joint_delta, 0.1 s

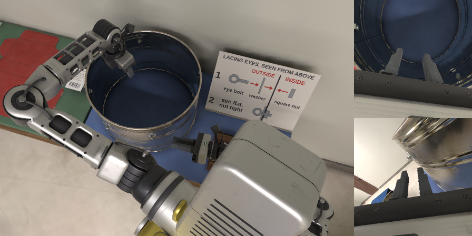R joints 59 3 -100 86 -18 27 -78, 237 245 199, -43 90 -10, 81 33 -49, 20. L joints 40 114 -43 105 -72 78 -7, 304 529 316, 13 0 -99, -8 -100 -1, 42. Torso joints 476. Base. Camera -7 46 1117, 32 25 -91, 64 -77 1

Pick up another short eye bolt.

R611491429462436560502500 L503480535595472480517500 B500500500
